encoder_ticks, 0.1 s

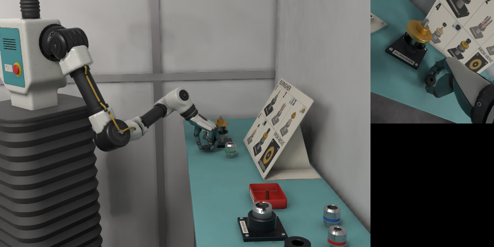R joints 3 24 103 -5 -82 54, 430 -428 25, 0 0 -100, 64 -77 0, 27, tips 15 26 124, 24 68 125, 6 68 125, -10 43 56, -22 41 51. Torso joints 430. Base. Camera -884 -1444 578, 73 63 -27, 65 -76 -2
2077,2324,3222,1990,1111,2659,27,15,26,124,24,68,125,6,68,125,-10,43,56,-22,41,51,430,0,0,2048

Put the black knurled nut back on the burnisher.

2087,2341,3256,2008,1068,2656,12,16,38,122,22,61,124,6,63,123,-10,43,56,-21,41,52,430,0,0,2048
